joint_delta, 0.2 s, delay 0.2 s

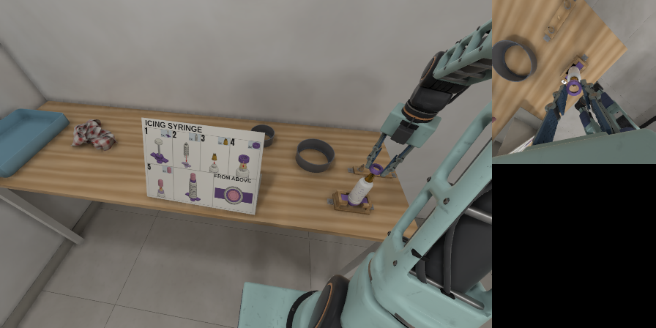R joints 26 19 2 104 -1 57 -168, 453 -185 225, 0 0 -100, -57 -82 0, 33. Torso joints 417. Base. Camera -3 146 700, 65 9 -76, 14 -99 0

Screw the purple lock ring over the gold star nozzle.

R478510474511511477493467 B500500500
